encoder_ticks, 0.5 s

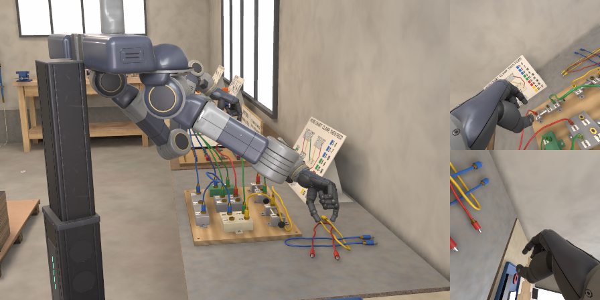R joints 39 60 -98 79 12 -109 66, 489 -343 1003, -37 -58 -72, 80 -59 7, 14, tips 15 27 124, 16 67 125, 7 43 74, -10 40 66, -21 39 60. L joints -10 45 33 100 8 -106 -42, 551 225 1172, 13 -6 -99, -90 42 -14, 14, tips 15 -27 124, 15 -68 126, 7 -44 74, -10 -41 65, -21 -39 59. Torso joints 742. Base. Camera -430 -1286 1524, 52 82 -25, 85 -53 -1
2486,2726,930,2947,2188,804,2794,14,15,27,124,16,67,125,7,43,74,-10,40,66,-21,39,60,1931,2563,2427,3182,2143,841,1572,14,15,-27,124,15,-68,126,7,-44,74,-10,-41,65,-21,-39,59,742,0,0,2048

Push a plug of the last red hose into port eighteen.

2456,2708,927,2885,2182,810,2812,13,15,26,124,15,67,125,7,43,74,-10,40,65,-21,39,60,1931,2563,2428,3182,2144,841,1572,14,15,-27,124,15,-68,126,7,-44,74,-10,-41,65,-21,-39,59,742,0,0,2048
